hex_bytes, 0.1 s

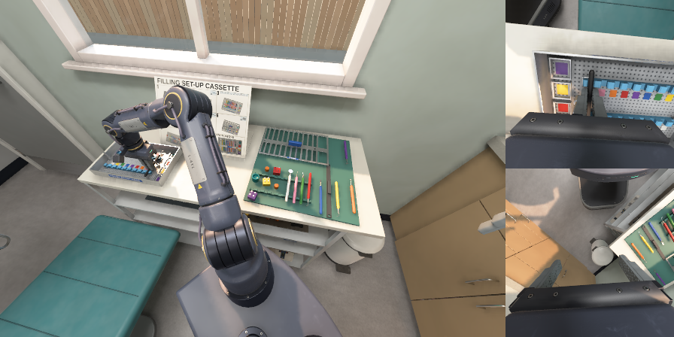R 450 311 68, 0 100 0, -62 0 78, 110. L -435 595 479, 0 100 0, -98 0 19, 9. Base. Head 52 52. Camera 620, 0 78 62, 100 0 0

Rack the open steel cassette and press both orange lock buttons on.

800800800800800800000800803807800800800E01800800800800800
